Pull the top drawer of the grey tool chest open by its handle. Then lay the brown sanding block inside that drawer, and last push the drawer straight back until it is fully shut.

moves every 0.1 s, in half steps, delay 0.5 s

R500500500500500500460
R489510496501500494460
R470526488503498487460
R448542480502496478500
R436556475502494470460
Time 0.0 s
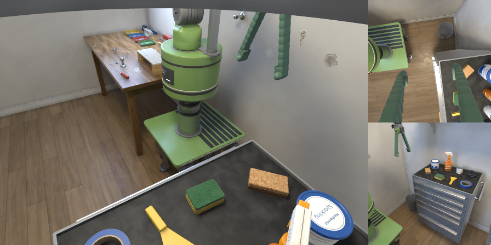C538 R566569416500600500552500414140e530459501

R430558474498494466460
R433556474494496464460
R439552475491498463460
R443550477490500465460
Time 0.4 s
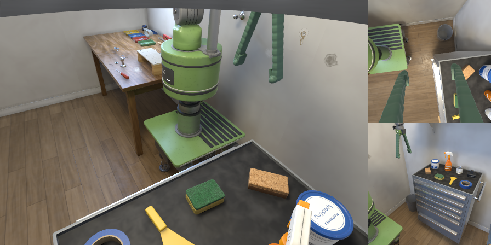C538 R560574413509600502553496415126e525460499

R444548475486500467461
R446546477483502470500
R447542479481504469500
R450540479479504471500
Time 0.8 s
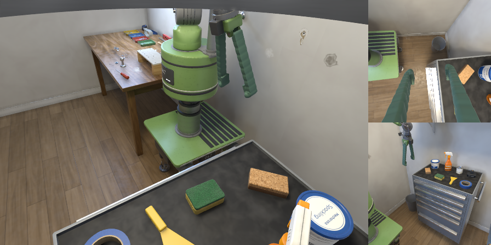C538 R546587408536593499552479417091e513462492

R450540479477506472500
R451542478476508473500
R452540479474510474500
R452538479474512477500
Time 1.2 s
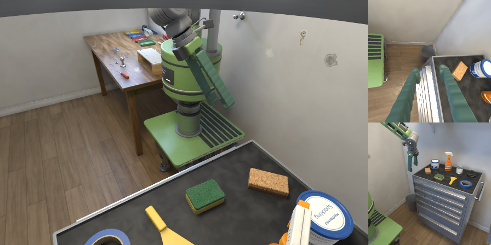C538 R534597403558581489543458420055e499468485

R451538480472512479500
R450540479469514481500
R448540477469516484500
R448540477470516485500
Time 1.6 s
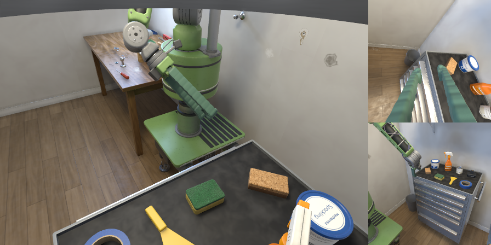C538 R523605398572564472528437427052e485477477

R448542477470518488500
R448544477470520491500
R450544476469520494500
R449548475469520497500
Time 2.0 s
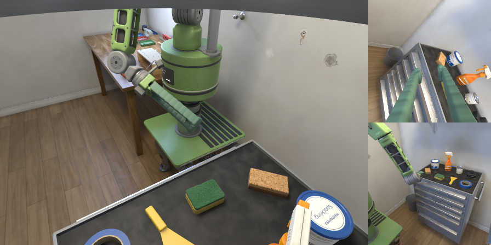C538 R512614393576544453510420441052e470491471

R449552472469522499500
R452554472470522501500
R458558470471522505500
R464562465469522509500
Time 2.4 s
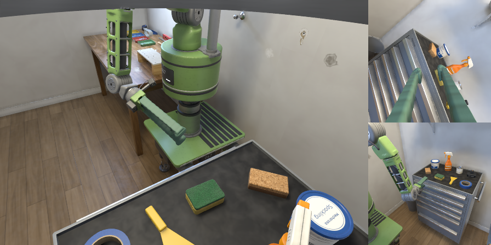C538 R501623388572526435497408460052e457510466

R477558465473520511500
R492548471479514509500
R501530482488510507500
R504514492495506504500
